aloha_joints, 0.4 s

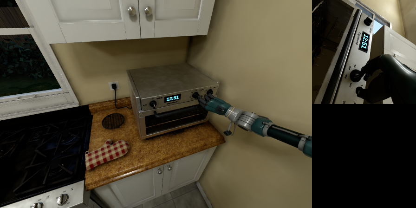R joints 40 88 -62 92 41 38 -34, 590 -417 1244, 100 -8 -6, 9 96 26, 22, tips 15 28 125, 24 66 126, 7 65 125, -10 40 65, -22 39 59. Torso joints 882. Base. Head -14 37. Camera 137 -28 1617, 77 -19 -61, -25 -97 0
[0.704, 1.529, -1.083, 1.606, 0.716, 0.669, -0.585, 0.23, 0.015, 0.028, 0.125, 0.024, 0.066, 0.126, 0.007, 0.065, 0.125, -0.010, 0.040, 0.065, -0.022, 0.039, 0.059, 0.882, 0.000, 0.000, 0.000, -0.248, 0.651]

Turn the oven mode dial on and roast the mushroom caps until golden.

[0.729, 1.414, -1.260, 1.766, 1.339, 0.956, -0.589, 0.22, 0.015, 0.028, 0.125, 0.024, 0.065, 0.126, 0.007, 0.065, 0.125, -0.010, 0.040, 0.066, -0.021, 0.040, 0.059, 0.881, 0.000, 0.000, 0.000, -0.247, 0.651]
